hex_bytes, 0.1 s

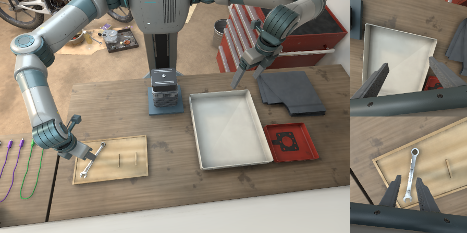R -355 750 179, 0 100 0, 91 0 -42, 38. L 300 575 451, 0 100 0, 89 0 45, 103. Base. Camera 813, 2 90 44, 100 -2 0

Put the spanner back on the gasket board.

8907A46D98017F57FF63C8038027FE800800800329800800800
